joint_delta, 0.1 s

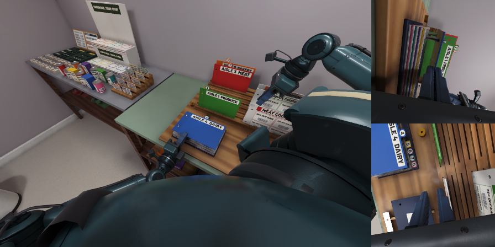R joints 104 123 -91 117 99 -89 -30, 245 -521 198, 27 15 -95, 42 -91 -3, 16. L joints 50 6 -106 89 114 35 -151, 360 -231 65, 43 -90 0, 0 0 100, 2. Torso joints 391. Base. Head -35 49. Camera 93 -46 516, 54 -38 -75, -58 -81 0

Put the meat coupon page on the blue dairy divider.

R503544503460501494415500 L502501500502500497502498 T498 B500500500
